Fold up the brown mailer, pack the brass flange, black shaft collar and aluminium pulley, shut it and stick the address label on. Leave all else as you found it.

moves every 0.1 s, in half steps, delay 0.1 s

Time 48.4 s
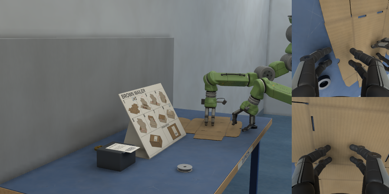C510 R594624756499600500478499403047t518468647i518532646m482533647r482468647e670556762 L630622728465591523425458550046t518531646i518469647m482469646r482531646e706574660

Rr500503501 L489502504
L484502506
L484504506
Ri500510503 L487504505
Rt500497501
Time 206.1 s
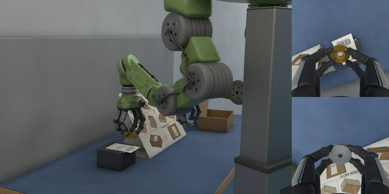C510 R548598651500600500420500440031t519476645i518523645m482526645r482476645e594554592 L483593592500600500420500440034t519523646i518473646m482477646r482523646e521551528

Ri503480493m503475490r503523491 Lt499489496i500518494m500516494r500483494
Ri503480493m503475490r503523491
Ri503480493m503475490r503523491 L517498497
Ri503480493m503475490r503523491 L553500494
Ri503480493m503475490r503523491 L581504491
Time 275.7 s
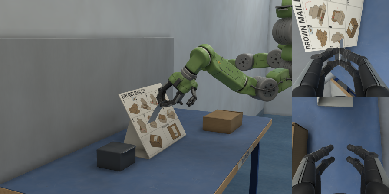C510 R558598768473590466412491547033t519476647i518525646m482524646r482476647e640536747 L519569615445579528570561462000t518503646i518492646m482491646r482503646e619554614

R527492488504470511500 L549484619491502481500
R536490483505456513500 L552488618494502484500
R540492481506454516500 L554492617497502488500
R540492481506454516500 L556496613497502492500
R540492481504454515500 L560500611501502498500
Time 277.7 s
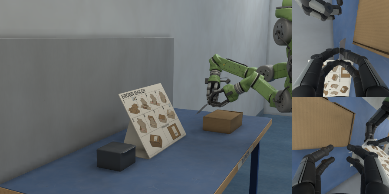C510 R595590750481582446474443423033t519476647i518525646m482524646r482476647e665551735 L588588718424550541544587476000t518503646i518492646m482492646r482503646e650568617

R499500497
hold
hold
hold
hold
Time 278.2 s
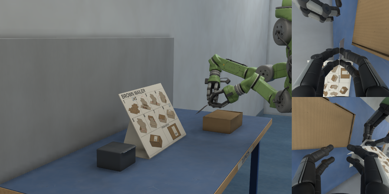C510 R595591749482582445474442423033t519476647i518525646m482524646r482476647e665551735 L588589718424550541544587476000t518503646i518492646m482492646r482503646e650568617

L500500496
hold
R501498498
hold
hold
B498497499
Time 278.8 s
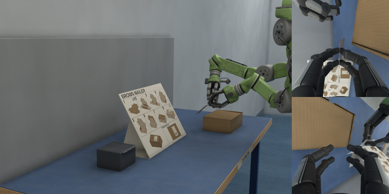C510 R595590749482582445474442423033t519476647i518525646m482524646r482476647e665551735 L588589717424550541544586476000t518503646i518492646m482492646r482503646e650568616

B493486497
B486472494
B479461491
B475454489
B475452489
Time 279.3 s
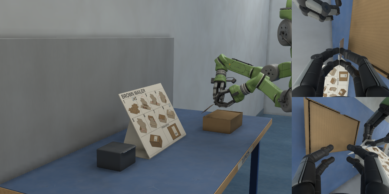C510 R608591759481582446472442423033t519476647i518525646m482524646r482476647e677551742 L601589727425550543544586475000t518503646i518492646m482492646r482503646e659568624

B477457490
B482467492
B489481495
hold
hold
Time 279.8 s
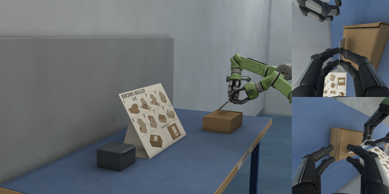C510 R630590774478581446471442424033t519476647i518525646m482524646r482476647e698551755 L622589742426550545542587473000t518503646i518492646m482492646r482503646e677568637

hold
hold
hold
hold
hold
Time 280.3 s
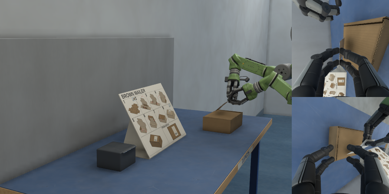C510 R628590772479582446470442424033t519476647i518525646m482524646r482476647e698551755 L620589741426550545543586473000t518503646i518492646m482492646r482503646e677568637

hold
hold
R460502467 L483512503
R427506438 L474526508503500499500
R425508433503500499500 L490536502501500498500
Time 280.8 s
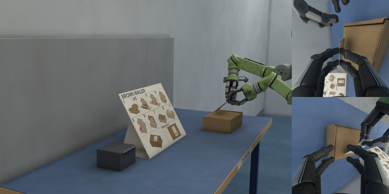C510 R623591768479581446470442424033t519475647i518525646m482524646r482476647e697552754 L618591742426550545543586474000t518503646i518492646m482492646r482503646e677568638

R434508437 L512538492498500495500
R450510442 L521536488492500488500
R464512444 L519534487489502482500
R471516447 L510524492485500475500
R476520452 L503512499482500472500
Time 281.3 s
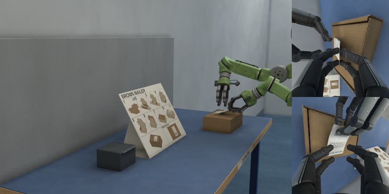C510 R608595752480582447470443424033t519475647i518525646m482524646r482476647e688553750 L621601740432561542552579468000t518503646i518492646m482492646r482503646e677569638

R483524464 L501502503489502480500
R488526477
R496524489
R502522496
R503522499
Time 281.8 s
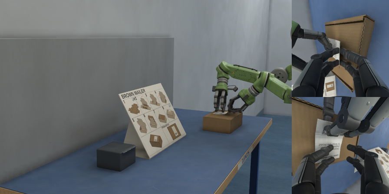C510 R604602745480582447470443424033t519476647i518525646m482524646r482476647e687556746 L621602740440571538560571463000t518503646i518492646m482492646r482503646e677567642

R503524499
R503518497t499496501 L500498500500500500500
Rt499493502r500496501
Rt499491502
Rt499489503r500494502
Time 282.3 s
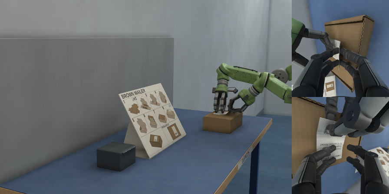C510 R604604746479582447470443423027t519482644i518525646m482524646r482480645e687557747 L621603740440571537560571463000t518503646i518492646m482492646r482503646e677567642

Rt499488503r500493502 Lt500493497i500513494m500513494r500490496
Rt499487504r500492503 Lt500498499i500505498m500505498r500497499
Rt500486504r500492503 Lt500501500i500499500m500499500r500501500
Rt500485504r500491503 Lt500501500i500499500m500499500r500501500
Rt500485504r500491503 Lt500502500i500498500m500498500r500502500
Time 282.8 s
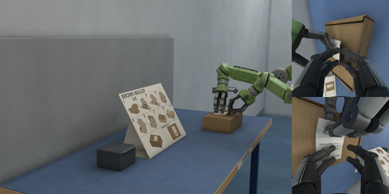C510 R604603746479582447470443423029t518480645i518525646m482524646r482478646e687557747 L621603740440571537560571463000t518505647i518491646m482491646r482505647e677567643

Rt500484504r500491503 Lt500502499i500497500m500497500r500502499
Rt500484504r500490503 Lt500507499i500494500m500494500r500507499
Rt500483503 Lt500508499i500494500m500494500r500509499
Rr500490502 Lt500508499i500496500m500496500r500509499
Rt499483503r500489502 Li500499500m500499500
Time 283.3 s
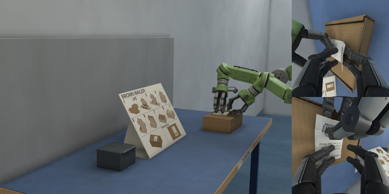C510 R604603745479582447470443423030t519478646i518525646m482524646r482477646e687557746 L621603740440571538560571463013t518515647i518486646m482486646r482514647e677568643

Rt499482503
Rt499482503 Lt500496499i500504499m500504499r500494498
Rt499482503r500488502 Lt500489496i500513495m500513495r500483494
Rt499481503 Lt500481493i500523489m500523489r500473488
Rr500488503 L503498497497502501500t500481491i500524487m500523487r500473486
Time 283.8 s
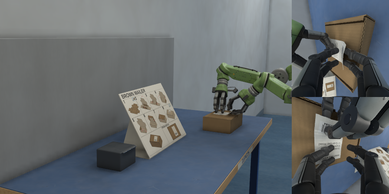C510 R604603745479582447470443424031t519477646i518525646m482524646r482477646e687557746 L621603740440571538560571463005t518512645i518492644m482492644r482511645e677568643

L509494495490510507500t500491496i500510495m500510495r500485492
L512490492484518510500t500494498i500506498m500505498r500489495
L517486488482522511500t500498500i500502500m500501501r500494498
Rr500488502 L520484485482520511500t500501501i500500501m500498502r500496499
Rr500487502 L525484483485516509500t500502501i500498501m500496502r500497499
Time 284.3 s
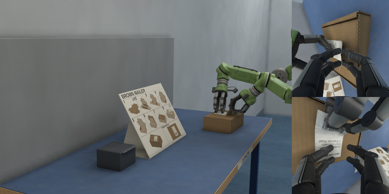C510 R604603746479582447470443424033t518476646i518525646m482524646r482477647e687557746 L622603739440571537549569448000t518508645i518495643m482496643r482510646e677567641

Rt499483503 L530482483487514505500t500503500i500497501m500495502r500497498
Rt499483503 L532480482487512500500t500503500i500495502m500495502r500497498
Rt499484503 L534480483488510497500m500496501
Rr500488502 L524486487493506497500i500496502m500496501r500496498
Rr500499500 Lt500502500i500494501m500495501r500500498
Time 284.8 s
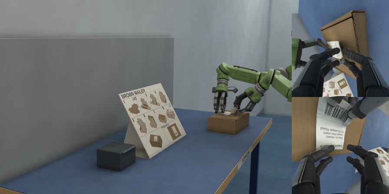C510 R604603746480582447469443423030t518479645i518525646m482524646r482467648e687557747 L629599735443574536542564435006t518513646i518491645m482490645r482515648e677566638

Rr500508498 L506494496i500495501
Rt499480505r500510498 Lm500497501r500499497
L500500500500500500500
Lr500496496
Rr500502500 Lr500495497
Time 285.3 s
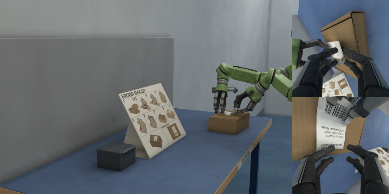C510 R604603746480582447470443423030t518479645i518525646m482524646r482474647e687557747 L629599735443574536541564435013t518514646i518486646m482486646r482517647e677565637

Rt499480504
Lt500503501i500497500m500497500r500497498
L503496497499500493500t500509500i500491500m500492500r500504498
Rt500479505 L504494495500502485500t500513500i500487500m500487500r500511498
L502494496503502479500r500511498
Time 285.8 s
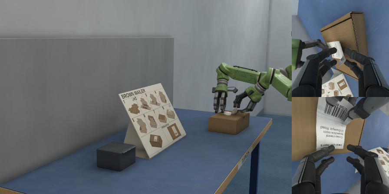C510 R604603746480582447470443423030t518479645i518525646m482524646r482475647e687557747 L630599735446576536543562435023t518520646i518481646m482481646r482520647e677565638

L501492498503502475500r500509498
L499492497504502471500r500506498
Rt499478504 L499494497503502469500
L496496498505502465500
L494496499506500463500r500500501
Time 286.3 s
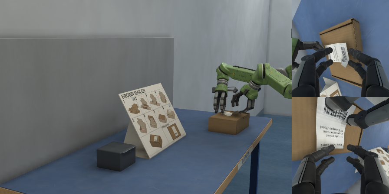C510 R604603746479582447470443423031t518478646i518525646m482524646r482475647e687557747 L630598735468585541556552436039t518528646i518472647m482472647r482530645e678563640

L491500500504500462500r500498502
L488504501503498460500r500497502
L488506501504498462500
Rt500480503 L491504500503496464500
L495506498502496466500
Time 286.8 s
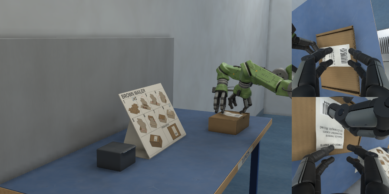C510 R604603746479582447470443423031t518477646i518525646m482524646r482475647e687557747 L628599735499589545572532439040t518528646i518472647m482472647r482529646e674561647

L495506498503496470500
Rt501480503 L495504498503496475500
L496504498501496478500
L498502499500498487500
L498502499501500494500
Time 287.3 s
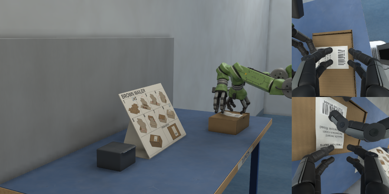C510 R604603746479582447470443423031t519477645i518525646m482524646r482475647e687557747 L628600735519586547580514442040t518528646i518472647m482472647r482528646e669558651

L500500500
hold
hold
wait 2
L501502503
hold
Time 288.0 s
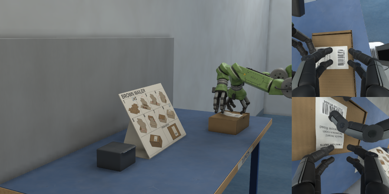C510 R604603746479582447470443423031t519477645i518525646m482524646r482475647e687557747 L628600735520586547580513442040t518528646i518472647m482472647r482528646e668558652

Rt500481503
hold
hold
Rt500481504 L498484481499502502500t500505500i500495500m500495500r500505500
R505512498 L494470464497504503500t500511500i500489500m500489500r500510500
R505494498500504500500 L486464454496506505500t500516500i500484500m500484500r500515500
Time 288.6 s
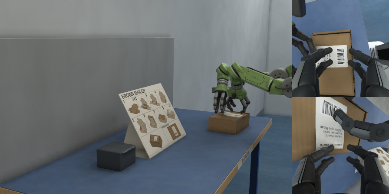C510 R604603746479582447470443423031t519477645i518525646m482524646r482475647e687557747 L627598733520586546580513441044t518530646i518470647m482470647r482530646e669558651

R512476499500506500500 L477464450494510508500t500516500i500484500m500484500r500516500
R543482502t500485503 L462462443492514512500
R573500503t500495501 L452462436490518517500
R558518502t500505500 L446464429489522519500
R525528498498500499500t500506499 L443466428487524518500
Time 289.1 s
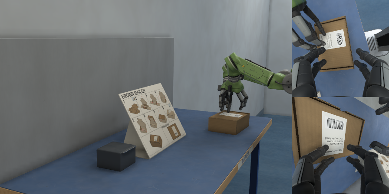C510 R613600746477582448468443424045t518464649i518525646m482524646r482475647e695559744 L617589717515591539570518431079t518548646i518453647m482453647r482547647e668553649

R507526499t500505499 L437470430488524517500
R500516496t500501500 L434474433492524514500
R496496489t501498501 L432478432492524512500e463488505
R490480478 L437480436493524510500
R471482452 L464488459495516506500
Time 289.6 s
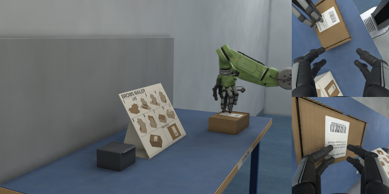C510 R614602745478582448467443425035t518473647i518525646m482524646r482476647e696560744 L600582699511595529550520416079t518548646i518453647m482453647r482547646e661548651

R460496433t500502499 L491492485
R473514453
R495524482
R503516499
R504506500 L502500501
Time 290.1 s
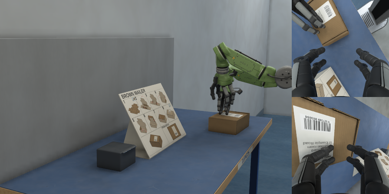C510 R607603735478582448467443425032t519477646i518525646m482524646r482478646e693560741 L597580695510596527545520413079t518548646i518453647m482453647r482547646e658546651

R511492496r500497501
R521478488t500497501r500496501
R538478475t500499501
R553490465r500499500
R558500465
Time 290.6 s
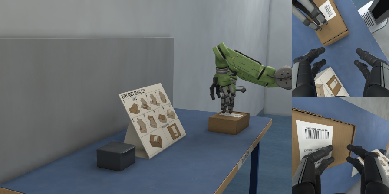C510 R613600731477582448467443425034t519475647i518525646m482524646r482475647e698561739 L596581695510596527545520413079t518548646i518453647m482453647r482547646e658546651

R551506470r500501500
R528520482
R509532495
R500522500
R502508501t500498500
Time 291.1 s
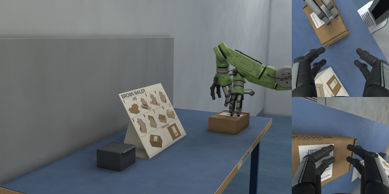C510 R621604726477582448468443425030t519478646i518525646m482524646r482478646e707564735 L597580695510596527545520413079t518548646i518453647m482453647r482547646e658546651

R504490502t500496501r500496501
R508474506t500495501r500495501
R515476520
R523494532t499500500r500499500
R518516524t500501500
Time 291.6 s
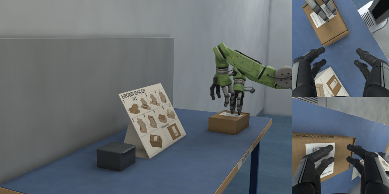C510 R623600729478582448467443425034t519474647i518525646m482524646r482475647e708563735 L597580695510596527545520413079t518548646i518453647m482453647r482547646e658546651

R509530509r500501500
R502522501
R503508499
R503490499t500496501r500496501
R506474505
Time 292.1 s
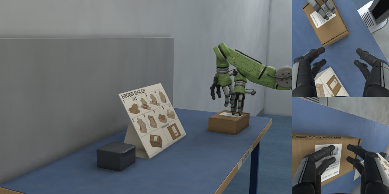C510 R625604732478582448467443425031t519478646i518525646m482524646r482478646e709564735 L597580695510596527545520413079t518548646i518453647m482453647r482547646e658546651

R515476520
R523494530t499500500
R518516524t500501500r500501500
R509530509
R502522501
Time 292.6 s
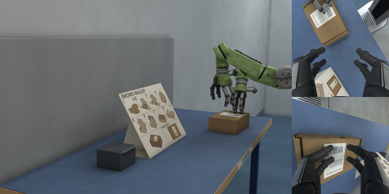C510 R628603737478582447467443425033t518475647i518525646m482524646r482475646e711563736 L597580695510596527545520413079t518548646i518453647m482453647r482547646e658546651

Rr500498500
Rt500496501r500496501
Rt500495501
Rr500494502
Rt500494502
R502504496t500491502i500502500m500503500r500490502
R502484496t500483502i500508500m500508500r500483502
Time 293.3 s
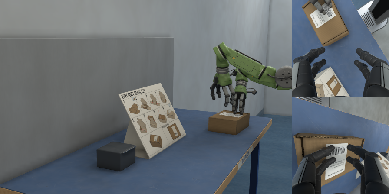C510 R628604737477582448467443425030t519478646i518525646m482524646r482479645e711563736 L597580695510596527545520413079t518548646i518453647m482453647r482547646e658546651

R502462501t500476501i500514500m500514500r500475501e495492502
R502454519502500501500t500475499i500517500m500517500r500477500
R506456540504502500500t500486499i500517500m500517500r500486499
R513462568505502498500t500496499r500494499
R518466585506504496500t500502500r500499500
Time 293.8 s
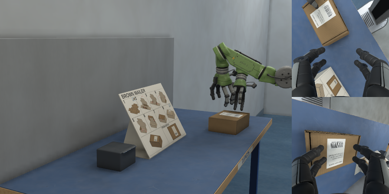C510 R629594743477583450466445424077t519450646i518543647m482543647r482452647e709561738 L597580695510596527545520413079t518548646i518453647m482453647r482547646e658546651

R528470583506504496500r500501500
R537472574506504496500
R543472566506504496500
R549470562505502498500
R555472558503502497500
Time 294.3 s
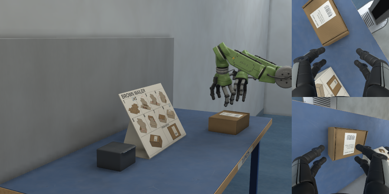C510 R638587765478586455462450422079t519452646i518547647m482547647r482452647e708552744 L597580695510596527545520413079t518548646i518453647m482453647r482547646e658546651

R555476554503502497500
R536486532503502499500e511470505
hold
hold
hold
